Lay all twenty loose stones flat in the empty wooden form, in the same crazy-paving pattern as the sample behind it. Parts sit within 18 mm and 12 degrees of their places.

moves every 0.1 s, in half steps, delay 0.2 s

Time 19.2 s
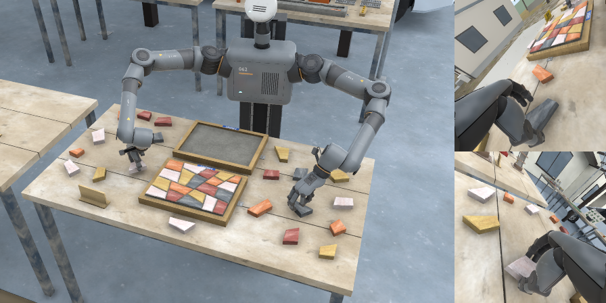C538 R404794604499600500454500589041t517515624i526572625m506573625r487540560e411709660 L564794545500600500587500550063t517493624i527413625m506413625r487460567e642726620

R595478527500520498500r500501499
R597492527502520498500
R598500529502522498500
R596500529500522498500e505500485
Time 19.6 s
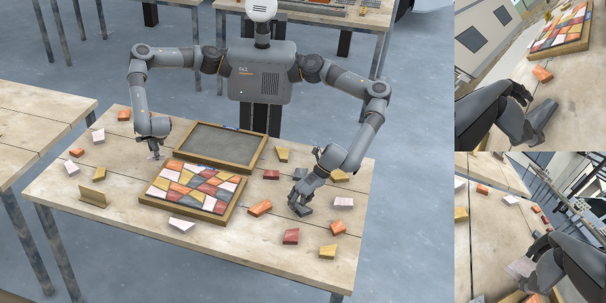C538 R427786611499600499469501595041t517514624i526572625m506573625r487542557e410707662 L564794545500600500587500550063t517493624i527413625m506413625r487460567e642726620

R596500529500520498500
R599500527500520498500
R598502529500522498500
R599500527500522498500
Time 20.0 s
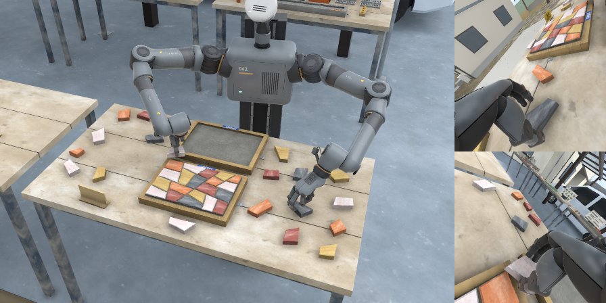C538 R448786617499600500484500599041t517515624i526572625m506573625r487542557e412708658 L564794545500600500587500550063t517493624i527413625m506413625r487460567e642726620

R599500527500522498500
R596500529500520498500e517508465
R596500529500520498500e522508459
R599500527500522498500
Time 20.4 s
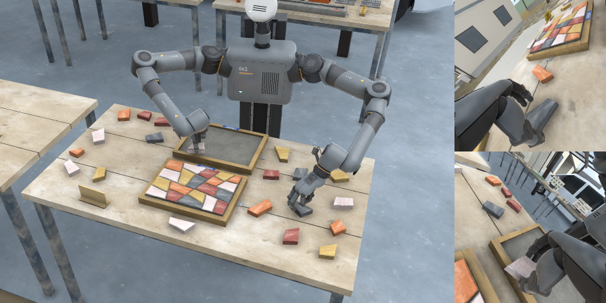C538 R469786623499600500500500600041t517515624i526572625m506573625r487542557e414710651 L564794545500600500587500550063t517493624i527413625m506413625r487460567e642726620

R599500527500522498500
R596500529500520498500
R598500529500520498500
R599500527500522498500
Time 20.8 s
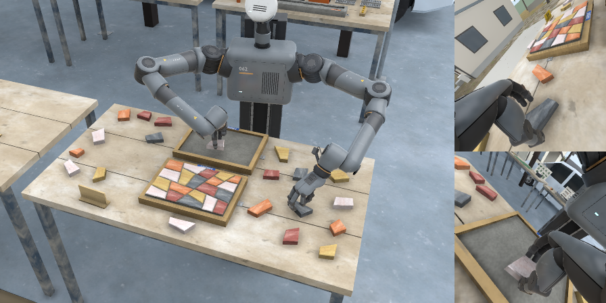C538 R490786629499600500515501599041t517515624i526572625m506573625r487542557e420713641 L564794545500600500587500550063t517493624i527413625m506413625r487460567e642726620

R597498527500522498500
R591500526500520498500e541508455
R577504523500516498500
R560506518500512498500
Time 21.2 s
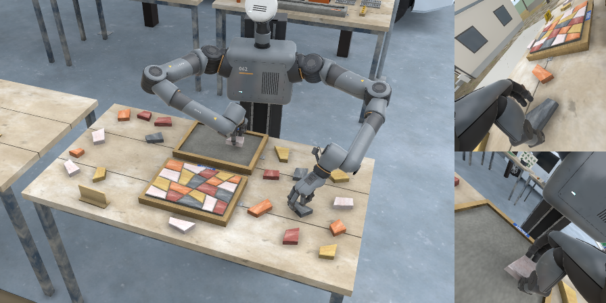C538 R511786635499600500530500595041t517515624i526572625m506573625r487542557e429716631 L564794545500600500587500550063t517493624i527413625m506413625r487460567e642726620

R537506509498508498500t502517498r500501499
R518504503498504498500
R508502502
R504502501500502498500
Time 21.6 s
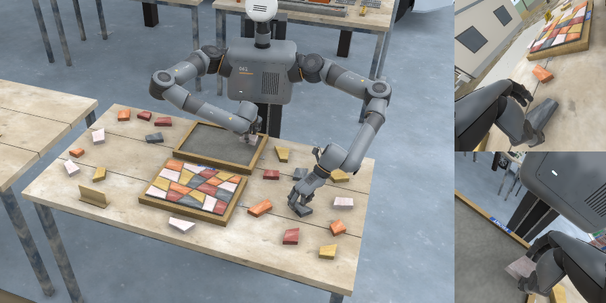C538 R522787638499600500537501593041t517514624i526572625m506573625r486543557e434718626 L565794545500600500587500550063t517493624i527413625m506413625r487460567e642726620

hold
hold
hold
R500504508 L492512498t500496500i499505500m500505500
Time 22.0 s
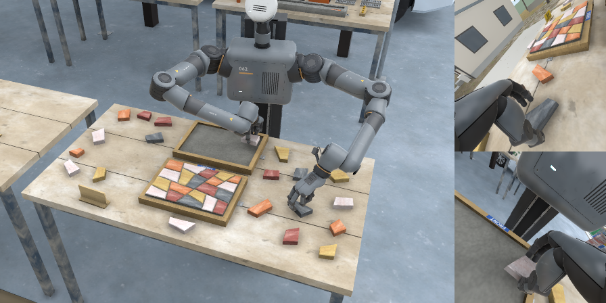C538 R523788638500600500538500592041t517514624i526572625m506572625r486543556e434718626 L564794545500600500587500550063t517493624i527413625m506413625r487460567e642726620

R501510515 L486522497
R500512510 L490524498t500496500i499505500m500505500
R500512502 L498522498t500496500i500505500m500505500
R500518500 L500516500i500505500m500505500
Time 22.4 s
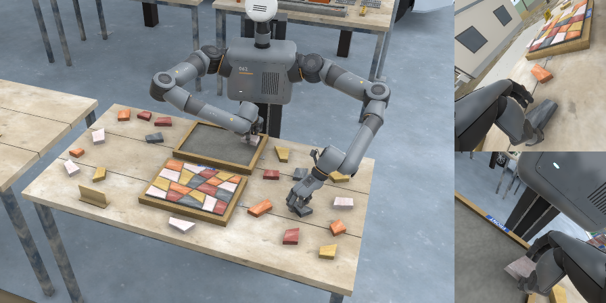C538 R523790640500600500538500592041t517514624i526572625m506572625r486543556e434719626 L563798545500600500587500550054t517489624i527418625m506418625r487460567e640728618

R502522500 L500508502t500497500i500505500m500505500
R502520500 Lt500496500i500505500m500505500
R504516501 L500502500t500496500i500505500m500505500
R504510499 Lt500496500i500505500m500505500
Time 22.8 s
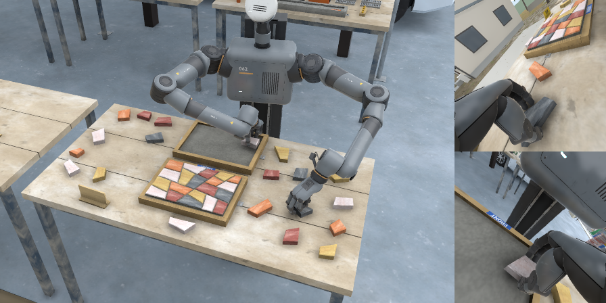C538 R523794640500600500538500592041t517514624i526572625m506572625r486543556e435721626 L563800545500600500587500550046t517486624i526424625m506424625r487460567e640729618

R504506499 Lt500501500i500505500m500505500
R502502498 Li500505500m500501500
Lt500493499i500502500m500502499
R500502500500498500500 Lt501485498i500503499m500504498r500500497
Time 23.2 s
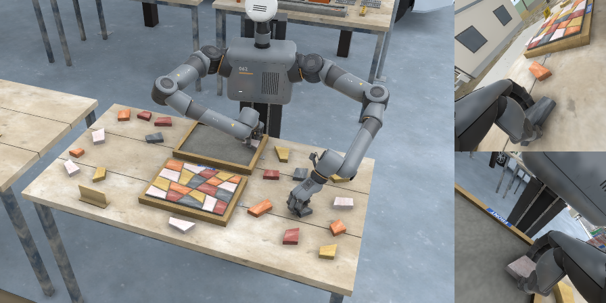C538 R524795640500600500538500592041t517514624i526572625m506572625r486543556e436722625 L563800545500600500587500550039t517485624i526430625m506429625r487460567e640729618

Lt501481497i500505499m500507498
L500500500i500506498r500500497
Lt501483497i499508498m500509498r500500497
R500502500t501513498i500494498m500494498 L498496502r500500497
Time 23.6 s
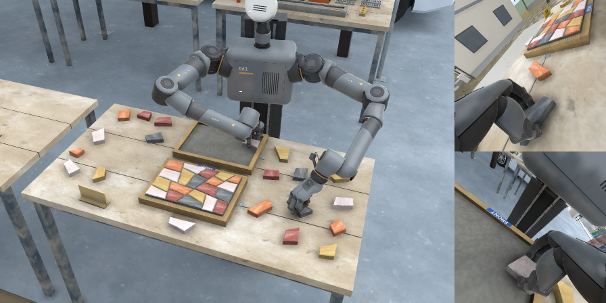C538 R524795640500600500537500593041t517514624i526572625m506572625r486543556e436722625 L563800545500600500587501550036t517481624i526429625m506429624r487460564e640729618

Rt500504500i500498500m500498500 L495484505500506498500r500500497
R500500500t500499500i500501500m500501500 L488466512500514498500
R500496500t500499500i500501500m500501500 L478452520500522500500m500509497r500499497
R500490502t500499500i500502500m500502500 L472446527500530500500
